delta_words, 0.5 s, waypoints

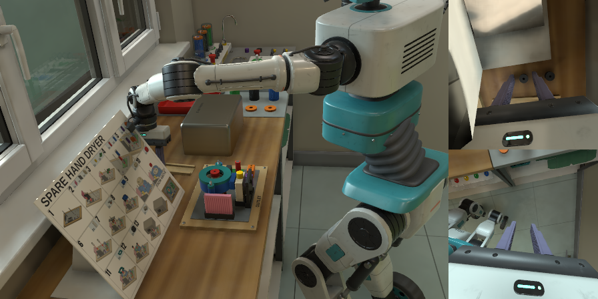R 402 553 1599, 0 100 0, 50 0 87, 40. L -274 747 1155, -2 99 -14, -98 1 22, 49. Base. Camera 764, -4 50 87, 100 8 0

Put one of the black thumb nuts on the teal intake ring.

R right 0 L up 8 close 34
